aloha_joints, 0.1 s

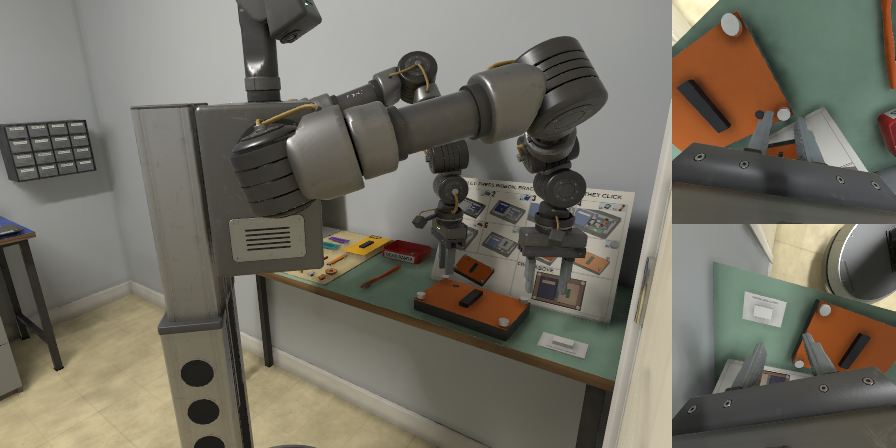R joints 106 6 -126 81 -58 21 93, 585 -108 914, 0 0 -100, -95 30 0, 51. L joints 113 5 -142 111 -37 7 -173, 471 128 868, 0 0 -100, 0 100 0, 30. Torso joints 721. Base. Camera 83 -805 1299, 11 95 -30, 99 -13 -4
[1.978, 0.092, -2.477, 1.930, -0.641, 0.125, -3.012, 0.27, 1.859, 0.103, -2.197, 1.414, -1.021, 0.371, 1.630, 0.47, 0.721, 0.000, 0.000, 0.000]

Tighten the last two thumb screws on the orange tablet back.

[1.979, 0.090, -2.476, 1.934, -0.641, 0.121, -3.008, 0.27, 1.867, 0.107, -2.219, 1.462, -0.984, 0.356, 1.192, 0.47, 0.721, 0.000, 0.000, 0.000]
